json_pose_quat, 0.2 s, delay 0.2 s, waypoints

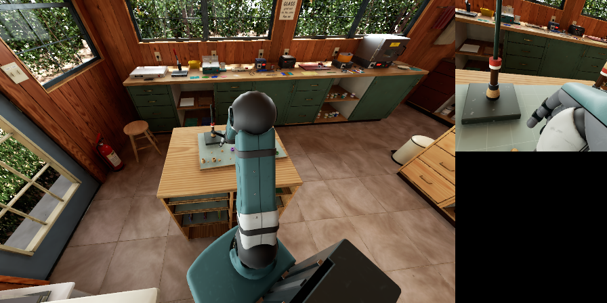R 588 -228 112, 40 24 -89, 53 -85 1, 24, tips 15 20 124, 15 74 125, 6 43 74. Base. Camera 7 127 723, 58 -39 -71, -56 -83 0
{"arm": {"position": [0.588, -0.228, 0.112], "rotation": [0.063, -0.934, -0.267, -0.231], "gripper": 0.024, "thumb": [0.015, 0.020, 0.124], "index": [0.015, 0.074, 0.125], "middle": [0.006, 0.043, 0.074]}, "base": [0.000, 0.000, 0.000]}

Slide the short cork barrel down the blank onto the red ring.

{"arm": {"position": [0.534, -0.184, 0.080], "rotation": [0.067, -0.931, -0.271, -0.237], "thumb": [0.016, 0.020, 0.124], "index": [0.015, 0.073, 0.125], "middle": [0.006, 0.043, 0.075]}, "base": [0.000, 0.000, -0.001]}
